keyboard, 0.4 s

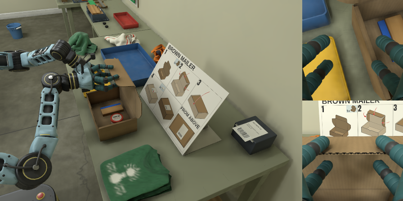R -139 498 741, 91 8 40, 40 0 -92, 55, tips 18 -36 131, 19 36 131, -19 36 132, -19 -36 132. L -230 627 882, 64 76 5, 9 -1 -100, 54, tips 19 35 131, 19 -35 131, -19 -35 131, -19 34 131. Base. Camera 1579, 2 64 77, 100 -2 0

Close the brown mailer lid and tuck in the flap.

R> a1 f29 k6 j14 L> ring 0 1 0
